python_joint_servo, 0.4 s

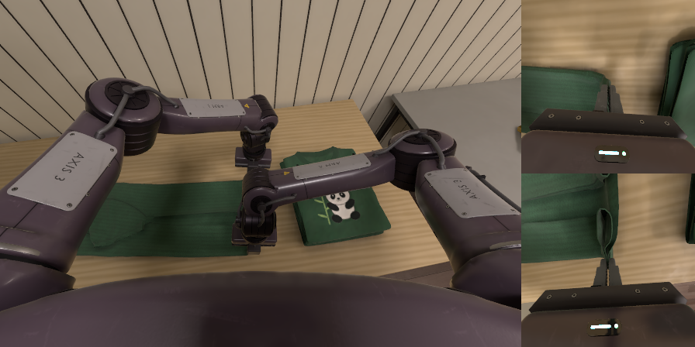R joints 68 14 -105 107 -71 -27 1, 287 25 79, 0 9 -100, 0 -100 -9, 3. L joints 84 -1 -120 59 -65 8 -27, 530 30 80, 0 9 -100, 0 -100 -9, 3. Torso joints 838. Base. Head 0 58. Camera 126 -1 734, 53 0 -85, 0 -100 0
right.servo_j([1.183, 0.236, -1.831, 1.868, -1.241, -0.470, 0.012])
right.gripper.move(0.003)
left.servo_j([1.469, -0.010, -2.102, 1.029, -1.136, 0.132, -0.474])
left.gripper.move(0.003)
torso.move(0.838)
base.move(0.000, 0.000, 0.000)
head.move(-0.003, 1.012)

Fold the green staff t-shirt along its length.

right.servo_j([1.337, 0.081, -1.864, 1.855, -1.287, -0.323, 0.186])
right.gripper.move(0.002)
left.servo_j([1.563, 0.115, -2.089, 1.203, -1.130, 0.147, -0.448])
left.gripper.move(0.000)
head.move(-0.005, 1.011)
